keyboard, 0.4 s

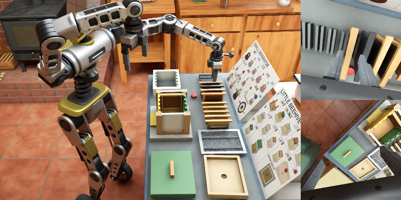R -74 570 984, 0 100 0, 51 0 86, 110. L 326 932 1388, -1 100 0, -1 0 -100, 30. Base. Camera 1877, -2 61 79, 100 4 0

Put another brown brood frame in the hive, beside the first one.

L> d3 f1 w2
